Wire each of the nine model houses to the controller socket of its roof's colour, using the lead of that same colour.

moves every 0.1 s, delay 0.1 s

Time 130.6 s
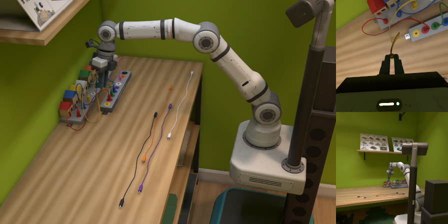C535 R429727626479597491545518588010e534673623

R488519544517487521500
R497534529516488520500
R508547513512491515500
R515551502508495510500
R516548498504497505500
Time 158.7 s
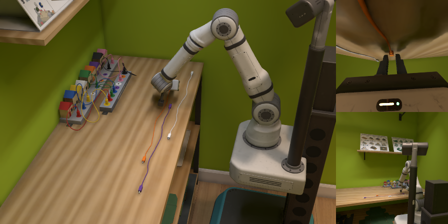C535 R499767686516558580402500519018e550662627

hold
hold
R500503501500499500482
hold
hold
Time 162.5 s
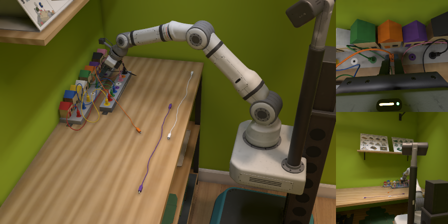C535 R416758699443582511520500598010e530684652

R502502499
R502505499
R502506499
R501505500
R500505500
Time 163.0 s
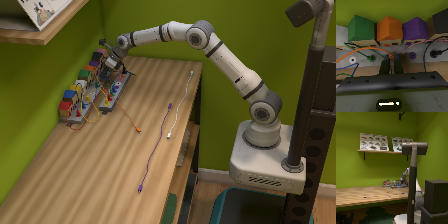C535 R417759698443582511519500598010e530684652

R500506500
R500508500
R500509500
R500512500
R501515500
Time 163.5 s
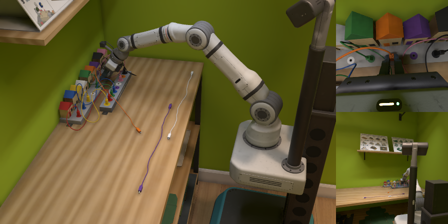C535 R417762698442581512520500598010e530685652

R501517500
R501519500
R501517500
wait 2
R501511499
R501505499
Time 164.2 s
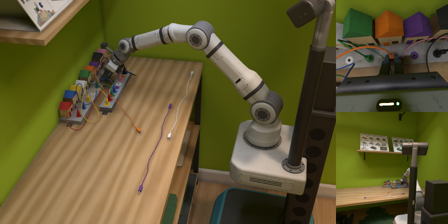C535 R417763698441580512520500598010e530685652

R501501499
R501498499
R502497499
hold
hold
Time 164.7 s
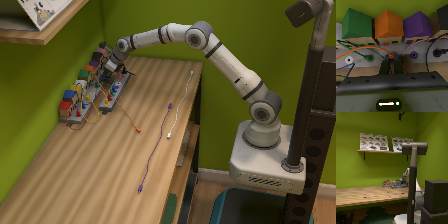C535 R417763698443581512520500598010e530685652

R501498499500500499512
R501499499
hold
R502499500
R503496500
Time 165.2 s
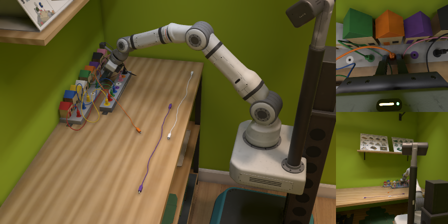C535 R417763698444582512520500598022e530685652

R506491499
R513480497
R522469496
R531456494499500500500
R536450493498501498503
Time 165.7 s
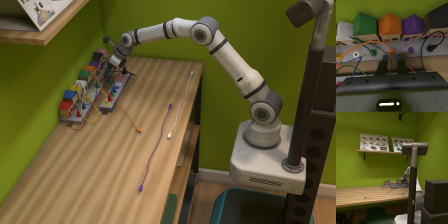C535 R423753697444582512520500598022e535679650

R539448489496503494500
R540452483492506488500
R536464471487509481500
R531478459483512476500
R525493444481513472500
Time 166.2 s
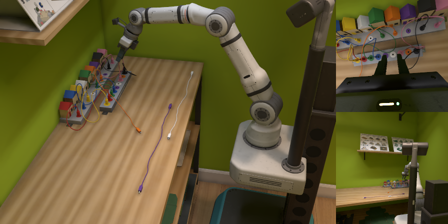C535 R442731687460592504530509595025e548667644

R522501433480514470500
R519506426479515468500
R518509424478515468500
R517513426478515468500
R516518428478515469500
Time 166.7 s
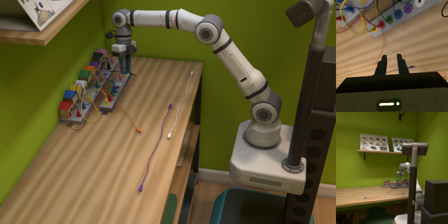C535 R452732653507596474559518579025e538672639

R515526431478515469500
R514533434478514469500
R512538442480513472500
R510540451483511476500
R508538464488508483500
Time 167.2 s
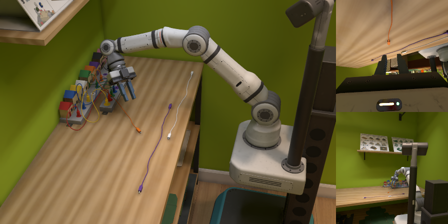C535 R458747621538569438582506556025e525683636

R506534475493505489500
R504525486
R503516494499501499500
R501507498
R500503500
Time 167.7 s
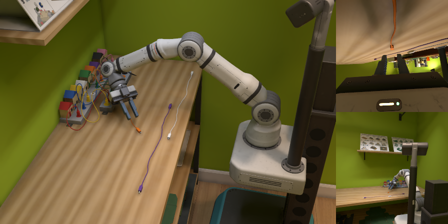C535 R461760612542557429586500551025e520689635

hold
hold
R503502495500501500493
R506505490
R511509483500501500500
R513513479500501500500
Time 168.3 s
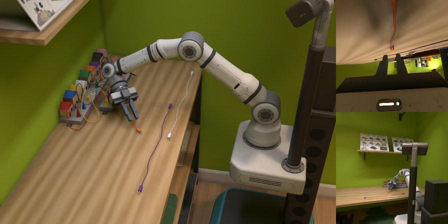C535 R462761610541557429587500550018e521688634

R512515482500501500500
R508515488
R504511495
R501508497
hold
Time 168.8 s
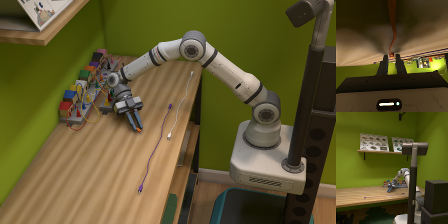C535 R467768603540557429587500549018e522686631

hold
hold
R500503500500500500482
hold
hold
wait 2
